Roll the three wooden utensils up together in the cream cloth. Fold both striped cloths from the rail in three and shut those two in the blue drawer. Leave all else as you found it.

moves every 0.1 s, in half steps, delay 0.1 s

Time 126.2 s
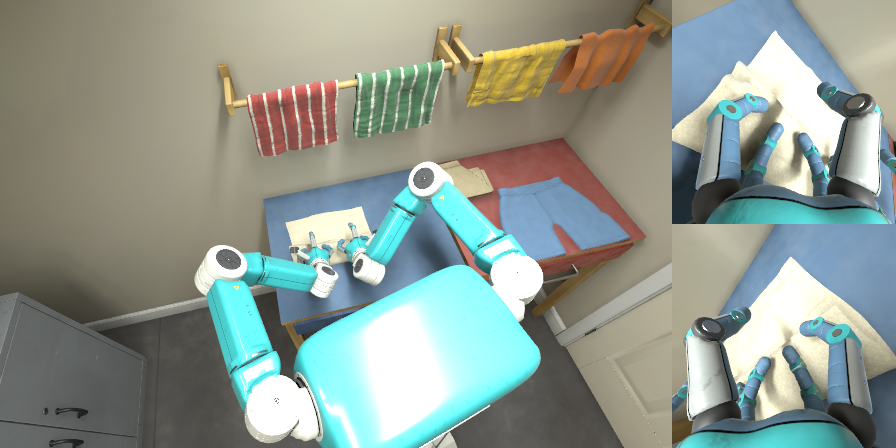C556 R504757404478556580508583444046t500447623i531500623m500507621r468500623e556683402 L472756397481556581489417555049t500553623i531500623m500490623r468500623e429680340

R500504511 L498502510
R500504511 L498502510
R500504511 L498504510
R500504511e498498499 L498504510m500491503
hold
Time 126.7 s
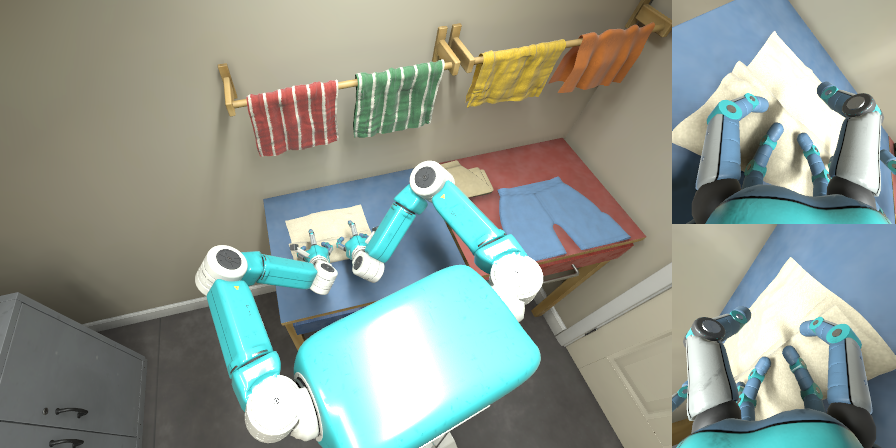C556 R503757406478556580508583444046t500447623i531500623m500507622r468500623e557683403 L472756400481556581489417555049t500553623i531500623m500490623r468500623e429680340

R500504504
hold
hold
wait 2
R502498501498502499500 L500494500498498499500
R502490501494502500500 L500488500494498498500
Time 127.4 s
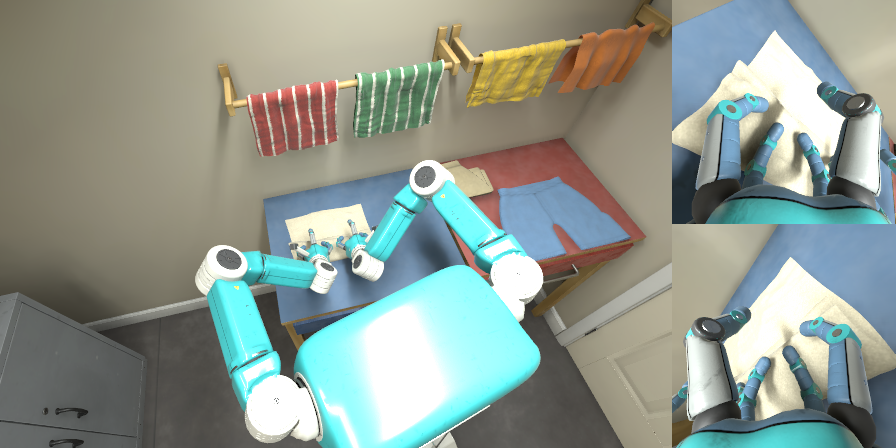C556 R503757407478556580508583444046t500447623i531500623m500507622r468500623e557682403 L472756400481556581489417555049t500553623i531500623m500491622r468500623e429680340

R500480500492502499500 L497478501491498496500m500493503
R500472500488502497500m500508502 L496472500489498495500m500499500
R499470497486504498500m500501500 L492470499486494492500m500504499e493462495
R501476498480508501500m500497498 L489474495483490489500m500505498
R500480496477512504500m500495498 L481476492482488486500
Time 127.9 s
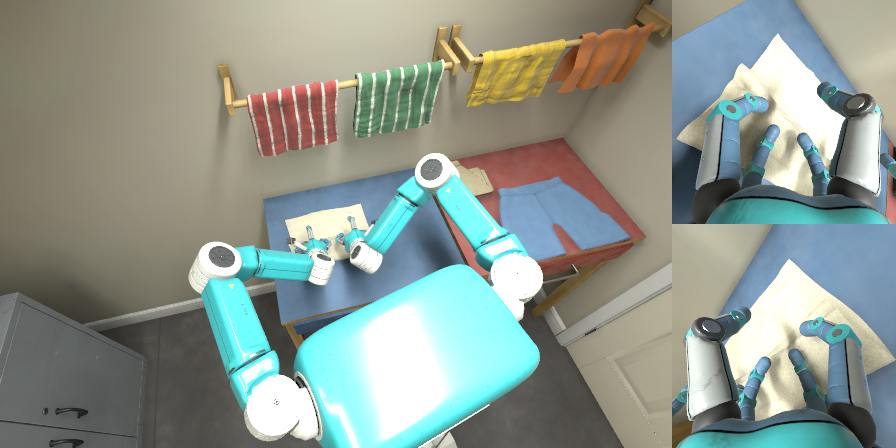C556 R503753407481564575508577437056t500447623i531500623m500517625r468500623e560677404 L471751400481564575484423562055t500553623i531500623m500485625r468500623e427674339

R496484494476514505500 L473480487480486485500
R492486493475514507500e513488505 L466482482479484483500
R493488491474516507500 L463484479477484482500
R491488490474516507500 L460486477477484482500e470474473
R491490490474516507500 L455486478479484483500e469474470
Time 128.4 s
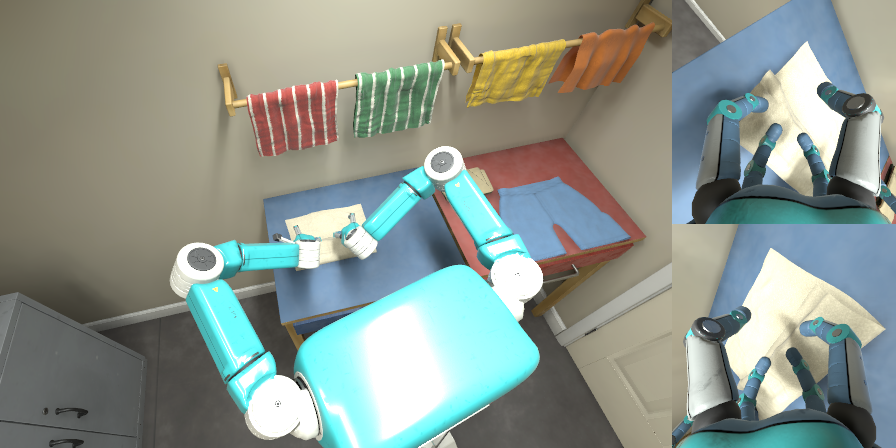C556 R502749406487578561496561421051t500447623i531500623m500512623r468500623e565674405 L463747396483579558465440571051t500553623i531500623m500488623r468500623e420667333

R492492488475516507500 L455490478479484483500e471482471
R490494487476516505500 L457492478479484483500
R489494491476516505500 L460492482480484481500
R490496492477516504500 L464496483480486479500
R490496492480516503500 L467498485484486476500
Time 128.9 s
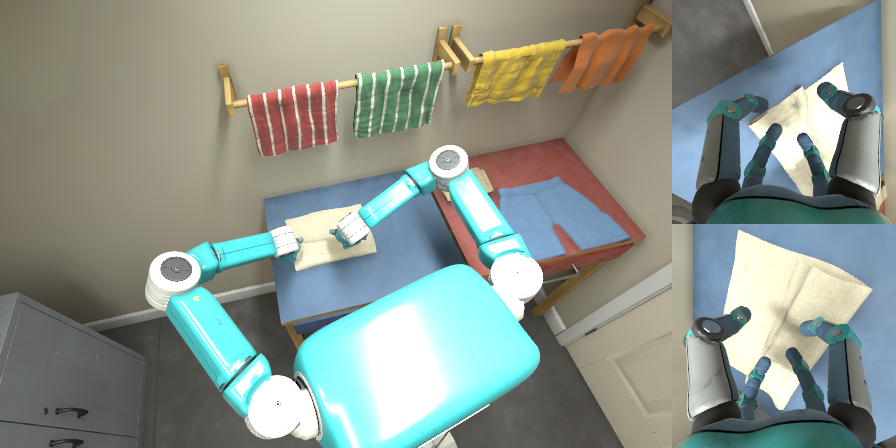C556 R499748403490590543480540411051t500447623i531500623m500512623r468500623e567674406 L452745391490591540445462574051t500553623i531500623m500488623r468500623e412662325

R490498492480514501500 L469498485487488473500
R489498491483514500500 L468500487487490473500
R489500491483514500500 L470502488487490473500
R489502491483516500500 L470502488488490471500
R489502491483516500500 L470504488488490471500
